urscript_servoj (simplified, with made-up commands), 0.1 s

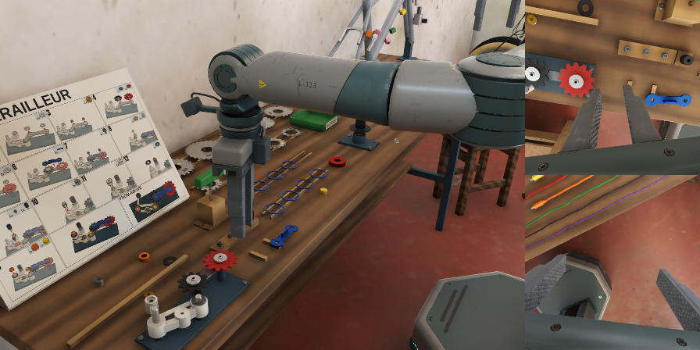R joints 126 95 -96 130 -72 114 -106, 326 -500 1009, 0 0 -100, -56 -83 0, 128. L joints 107 88 -108 83 90 -89 13, 452 732 866, 0 1 -100, 31 -95 -1, 30. Torso joints 608. Base. Camera 34 1295 1323, 49 -74 -46, -83 -55 0
right: servoj([2.2017, 1.6499, -1.6748, 2.2684, -1.2532, 1.9940, -1.8515])
right: rq_move(0)
left: servoj([1.8716, 1.5363, -1.8790, 1.4497, 1.5729, -1.5586, 0.2291])
left: rq_move(195)
set_torso([0.608])
set_base([0.000, 0.000, 0.0000])

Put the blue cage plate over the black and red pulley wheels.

left: servoj([1.8341, 1.5808, -1.8707, 1.6874, 1.5670, -1.5322, 0.3018])
set_base([0.000, 0.000, -0.0002])
